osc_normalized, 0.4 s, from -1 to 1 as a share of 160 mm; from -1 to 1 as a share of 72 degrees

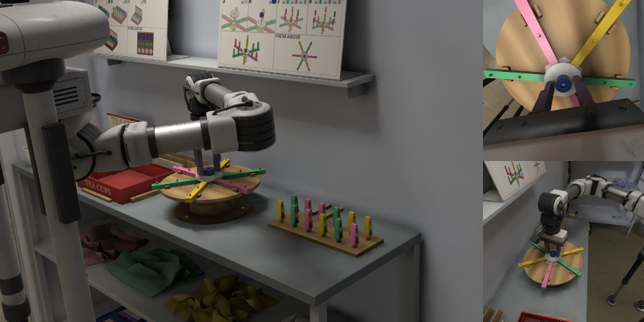R 660 90 115, 1 0 -100, 97 -24 1, 39. Base. Camera -351 -1126 642, 65 70 -31, 71 -70 -7

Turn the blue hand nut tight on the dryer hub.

[-0.001, 0.001, 0.001, -0.003, -0.003, 0.707, 0.29, 0.000, 0.000, 0.000]
